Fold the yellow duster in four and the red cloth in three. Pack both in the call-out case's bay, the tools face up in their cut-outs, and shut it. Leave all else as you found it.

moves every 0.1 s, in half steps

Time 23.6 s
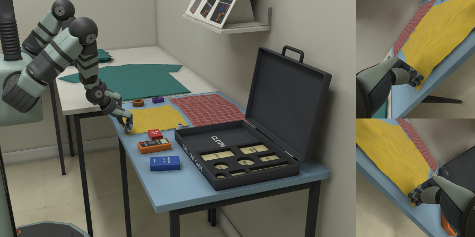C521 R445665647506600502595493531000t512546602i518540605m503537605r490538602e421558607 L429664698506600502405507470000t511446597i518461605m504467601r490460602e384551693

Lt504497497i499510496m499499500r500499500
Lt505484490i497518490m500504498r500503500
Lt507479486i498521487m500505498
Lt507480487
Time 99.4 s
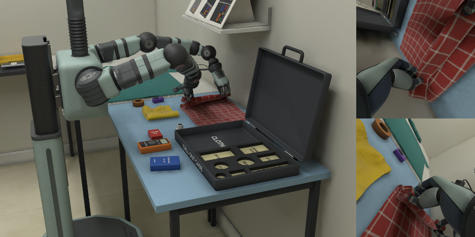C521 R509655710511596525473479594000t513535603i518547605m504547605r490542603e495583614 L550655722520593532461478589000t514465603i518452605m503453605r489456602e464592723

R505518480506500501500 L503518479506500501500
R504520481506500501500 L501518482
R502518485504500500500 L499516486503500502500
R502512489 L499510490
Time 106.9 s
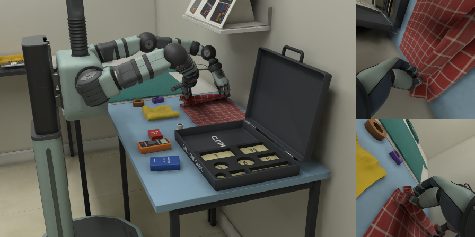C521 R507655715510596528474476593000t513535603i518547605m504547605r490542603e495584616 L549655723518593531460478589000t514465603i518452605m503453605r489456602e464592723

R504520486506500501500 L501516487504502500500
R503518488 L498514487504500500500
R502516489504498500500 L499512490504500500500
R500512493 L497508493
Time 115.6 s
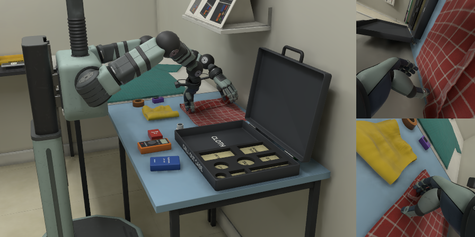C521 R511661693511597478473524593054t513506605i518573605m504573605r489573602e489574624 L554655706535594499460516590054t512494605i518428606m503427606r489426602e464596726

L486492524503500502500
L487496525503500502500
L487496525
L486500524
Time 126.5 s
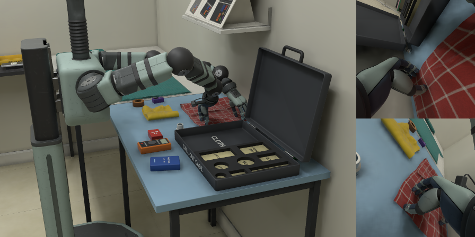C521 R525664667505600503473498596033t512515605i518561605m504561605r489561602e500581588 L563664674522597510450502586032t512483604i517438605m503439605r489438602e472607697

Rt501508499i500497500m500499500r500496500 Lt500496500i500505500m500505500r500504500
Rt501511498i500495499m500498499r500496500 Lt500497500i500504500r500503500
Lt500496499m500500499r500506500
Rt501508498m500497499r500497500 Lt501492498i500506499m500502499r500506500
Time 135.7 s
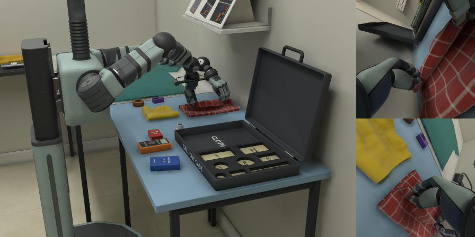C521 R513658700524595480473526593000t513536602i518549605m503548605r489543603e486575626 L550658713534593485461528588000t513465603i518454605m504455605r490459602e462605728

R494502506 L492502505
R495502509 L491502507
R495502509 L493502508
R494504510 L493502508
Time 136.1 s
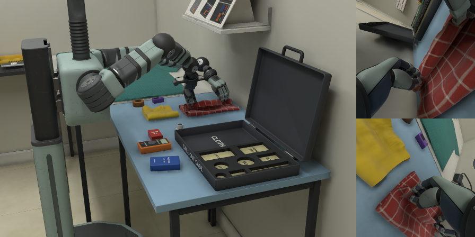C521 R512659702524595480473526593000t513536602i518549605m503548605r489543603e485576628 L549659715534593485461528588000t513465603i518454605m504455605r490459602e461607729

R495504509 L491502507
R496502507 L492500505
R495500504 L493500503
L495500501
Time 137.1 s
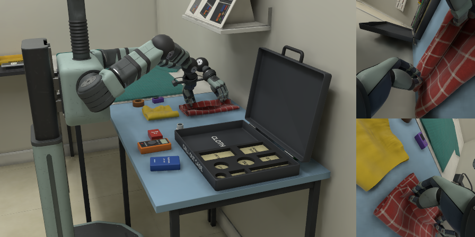C521 R511660704524595480473526593000t513536602i518549605m503548605r489543603e484578631 L548660717534593485461528588000t513465603i518454605m504455605r490459602e460608730

L495498492
hold
hold
hold
R497496498t501507497i499493498m500498499r500502500 L495496497502500501500t500499500i499502500m499499500r500497501
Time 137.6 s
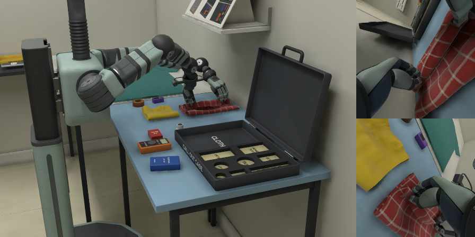C521 R511660704524595480473526593000t513536602i518549605m503548605r489543603e484578631 L548660716534593485461528588000t513465603i518454605m504455605r490459602e460608730

R498496499503500499500t500493501i499504500m500508501r500512501 L495496497503500502500t500510501i500492501m499489501r500491501
R497496501504500500500t500478503i500517501m500518501r500520501 L494496499503500502500t500522502i500480501m500484501r499477501
R496496502506500501500t500473502i500521500m500521500r500521499 L496494500505500503500t500525501i500477500m500481500r500474500
R496496502r501513499 L495494501506500501500m500485499r500482499
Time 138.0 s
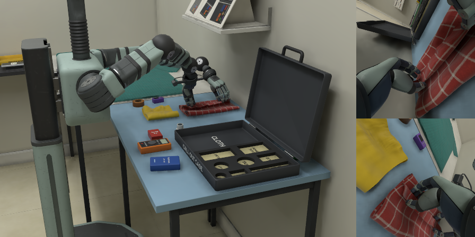C521 R511659705523596483473523593031t513519605i518562606m503563606r489561603e485578630 L548659717532594488460525588032t513483605i518437606m503440606r489439603e461607730

R496496502504500500500r500509499 L495496501506500501500m500490499r501490499
R495496504506500501500 L495496501505500503500
R496496502505500503500t500498500 L495494501505500503500r500498500
R499496502506500501500 L496494500506500501500
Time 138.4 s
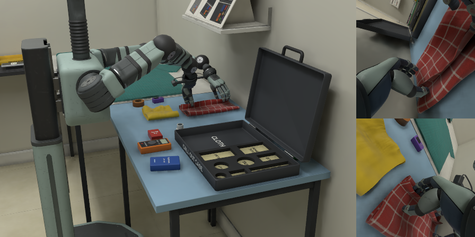C521 R510659706522597486473520594049t513509604i518570605m503570605r489570602e485578629 L548659719530595492460521589049t513492605i518430605m503430605r490430602e461605729

R499496502506500501500 L494496499506500501500
R496498502506500501500 L493496500505500503500
R496496502506500501500 L495496501505500503500
R496496502 L495494501506500501500
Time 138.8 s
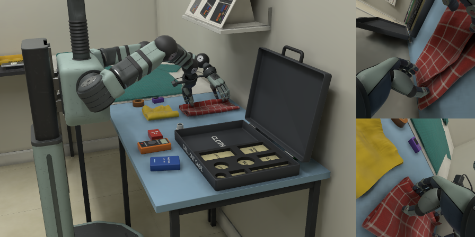C521 R510658708521597491473515595049t513508605i518570605m503570605r489570602e487578627 L547658720528596496460516590050t513492605i518430605m503430605r489430602e461603729

R496496502504500500500 L495494501506500501500
R496496502506500501500 L493496500505500503500
R497498501 L494496499505500503500
R497498501503500502500 L497496498
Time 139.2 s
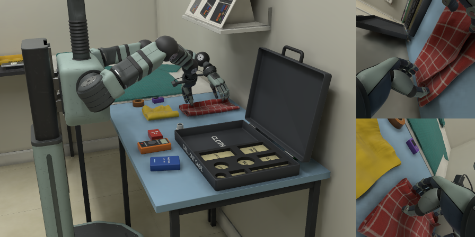C521 R510658709520598494473512595049t513508605i518570605m503570605r489570602e487579627 L547658721526596500459512591050t513492605i518430605m503430605r489430602e461601728

hold
L494498499
L495498497
hold
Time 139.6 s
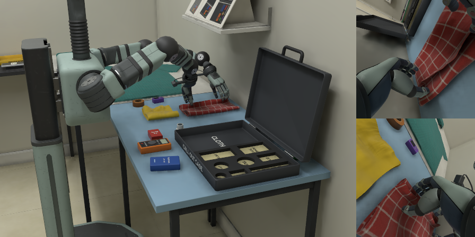C521 R510658709520598495472511596049t513508605i518570605m503570605r489570602e488579626 L547658721526596500459511591050t513492605i518430605m503430605r489430602e461601728

hold
hold
R497500498504500500500 L498502496506500501500
R496504500511500502500 L501504498511500502500
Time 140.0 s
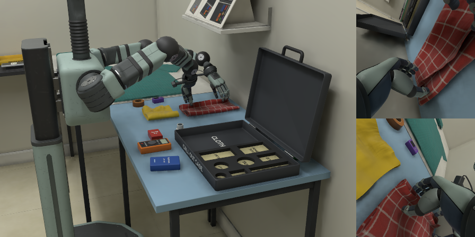C521 R509658709519598497472508596049t513508605i518570605m503570605r489570602e488579626 L547658721526597503459509591050t513492605i518430605m503430605r489430602e462601728

R497508501514500504500 L504506500515500502500
R496512502518500506500 L504510505520500502500
R494510506520500505500 L502508508520500505500
R492508509519500504500 L502506513519500507500
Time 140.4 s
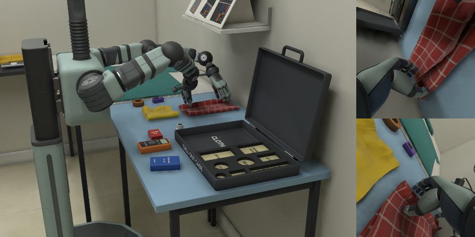C521 R509661711515598510472495596049t513508605i518570605m503570605r489570602e492583621 L549660724523596516459495591050t513492605i518430605m503430605r489430602e464601724

R494504510516500505500 L497504512516500505500
R495504513516500505500 L495502513511500504500
R494502515512500503500 L492500516507500504500
R494500515509500501500 L491500515503500502500
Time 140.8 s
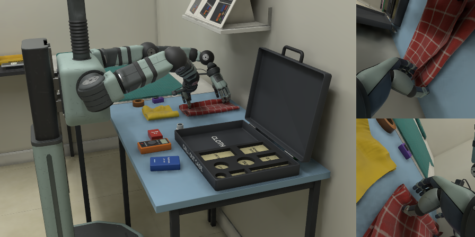C521 R507662715513597520473484595049t513508605i518570605m503570605r489570602e495587620 L549661728520595523460487591050t513492605i518430605m503430605r489430602e464603723

R492498516506500501500 L488498516
R491498515506500501500 L488498516
R491498515e502520508 L488498516
R494498515502500501500e499518513 L489498514
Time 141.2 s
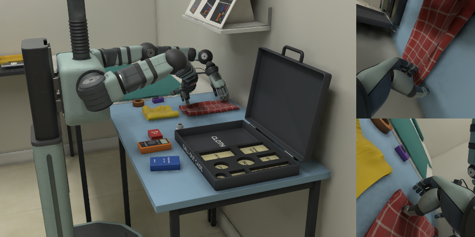C521 R506661719512597523473481594049t513508605i518570605m503570605r489570602e495589621 L547661732520595523460487591050t513492605i518429605m503430605r489430602e463604725

R494498515502500501500 L489498514
R492498516 L489498514
R492496516 L487496513
R495494513 L487492511498500499500
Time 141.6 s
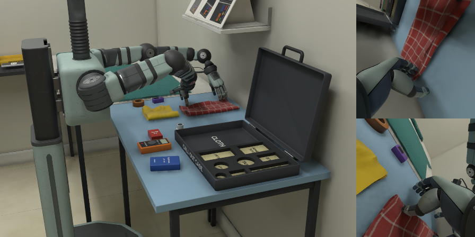C521 R505661723511597524473480594049t513508605i518570605m503570605r489570602e493591624 L546661736520595523460487591050t513492605i518429605m503430605r489430602e462605727

R495488509498500499500 L489486507497500498500
R495482504495500497500 L489482503494500499500
R496482502494500499500 L488482500494500499500
R497484501494500499500 L488484500494500499500
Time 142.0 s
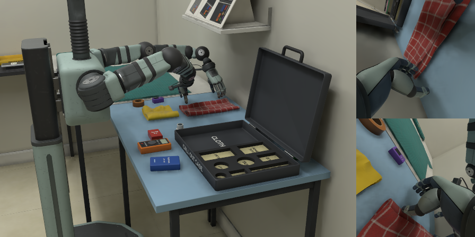C521 R504658724512597520473484595049t513508605i518570605m503570605r489570602e491589627 L544658738521596518460491591050t513492605i518429605m503430605r489430602e461604729

R498486499 L489488498
R499490497497500498500 L493490496498498499500
hold
L496496495500500500500
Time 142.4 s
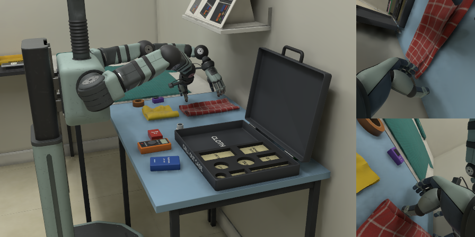C521 R504657724513597518472486595049t513508605i518570605m503570605r489570602e490587628 L544656738521596517459493591050t513492605i518429605m503430605r489430602e460602730

R498498499
hold
Rt500499500i500502500m500502500r500502500 Lt500501500i500499500m500498500r500498500
R498498496497502501500t500498500 L493496491498498499500
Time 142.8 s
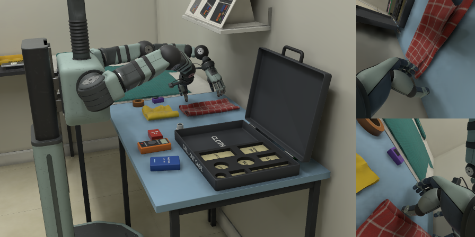C521 R504657725513598517473487595051t513508605i518571605m503571605r489571602e490587628 L544656738521596517459493591051t513492605i518429605m503429605r489429602e460603730

R500496496496502500500 L492494486496496500500
R501492494494502499500t500499500 L490492482493496500500t500501500i500499500
R501490494491504499500 L490492478490494501500
R501492494491504499500 L490492478492494502500
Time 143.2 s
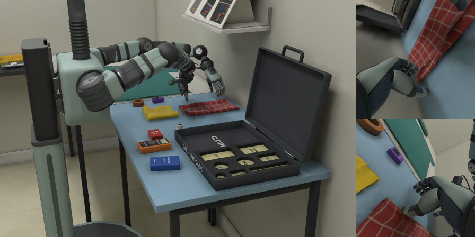C521 R505655724514598511475492596053t513507605i518572605m503572605r489572602e488585630 L543655734520597511455499589053t513493605i518428605m503428605r489428602e460599731

R500494496491502499500 L492492479493494500500
R500494496494502499500 L493492484496496500500
R500494496496502500500 L494494487496498500500
hold
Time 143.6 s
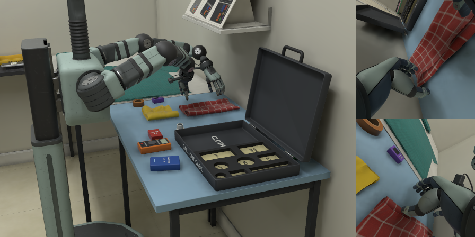C521 R505655723514599507476497597053t513507605i518572605m503572605r489572602e486584631 L542654732519598508453502588053t513493605i518428605m503428605r489428602e459595730

hold
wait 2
B500499500
B500491500
B500476500
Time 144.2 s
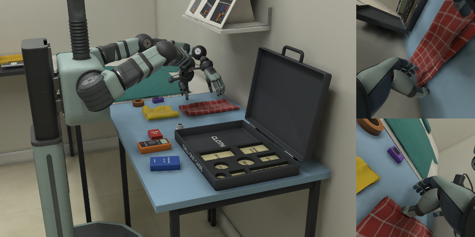C521 R505655723514599506476497597053t513507605i518572605m503572605r489572602e487584630 L542655731520598508453502588053t513493605i518428605m503428605r489428602e459595729

B500461500
B500452499
B499452499
B499460500
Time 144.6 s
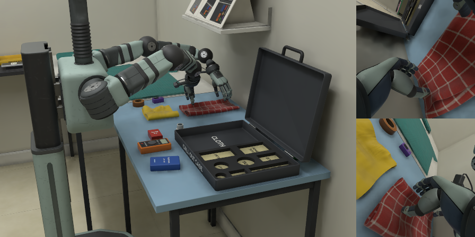C521 R512654702514599507476496597053t513507605i518572605m503572605r489572602e493584611 L549654711519598509453501588053t513493605i518428605m503428605r489428602e465595711

B500474500
B500491500
R498502508498500499500
hold
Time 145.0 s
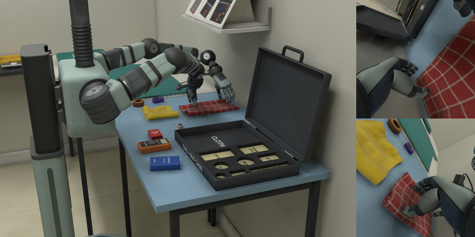C521 R513655697514599507476497597053t513507605i518572605m503572605r489572602e494584606 L550654705519598508453502588053t513493605i518428605m503428605r489428602e467595705

hold
hold
hold
hold
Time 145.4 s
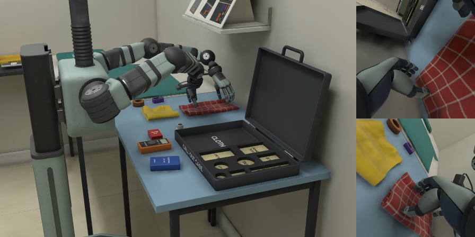C521 R513655697514599507476497597053t513507605i518572605m503572605r489572602e494584606 L550654705519598508453502588053t513493605i518428605m503428605r489428602e467595705

hold
hold
hold
R499502497 L497500498
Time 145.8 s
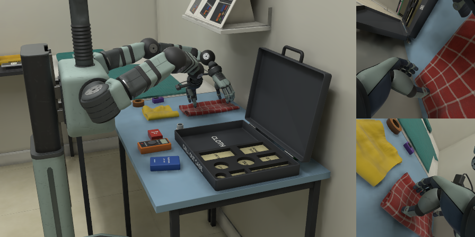C521 R513655697514599506476497597053t513507605i518572605m503572605r489572602e494584606 L550654706519598508453502588053t513493605i518428605m503428605r489428602e467595705

R499504497 L497504498
R498510499 L497510501
R498512499 L496512502502500501500
R498514499 L496512502
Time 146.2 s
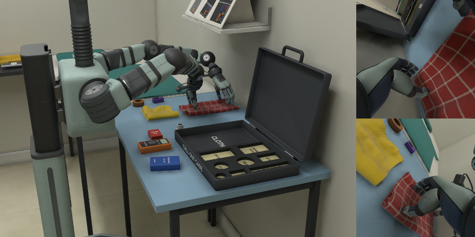C521 R513657698514599507476497597053t513507605i518572605m503572605r489572602e494586606 L550657707519598509453501588053t513493605i518428605m503428605r489428602e467597705

R499514497 L497512501
R499514497 L497514498
R499514497 L497514498
R498514496 L496514495
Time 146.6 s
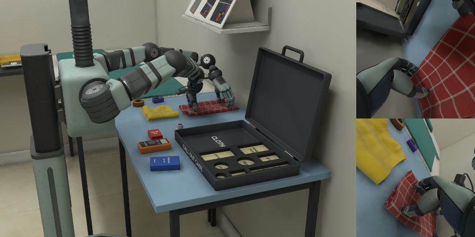C521 R513660698514599507476497597053t513507605i518572605m503572605r489572602e494588607 L550660707519598509453501588053t513493605i518428605m503428605r489428602e468600705

R498514496 L496512495
R498512496 L496510495
R499510497 L495510497
R499508497 L495508497
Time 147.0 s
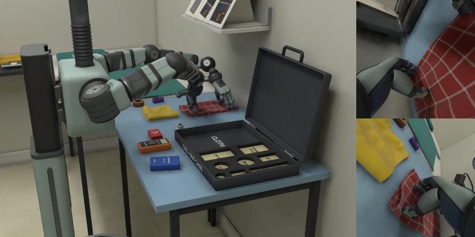C521 R513663698514599507476497597053t513507605i518572605m503572605r489572602e495590607 L550663707519598509453501588053t513493605i518428605m503428605r489428602e468602705

R498506496 L496506495
L496504495
R499504497
hold
Rt501501500
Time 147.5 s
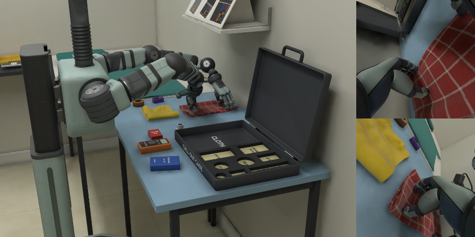C521 R513664698515599506476497597053t512506604i518572605m503572605r489572602e495590608 L550664707519598509453501588052t512493605i518429605m503428605r489428602e468603705

hold
L498502496502500501500i500498500
R499504497 L498504496
hold
Li499498500
Rt502501500
hold
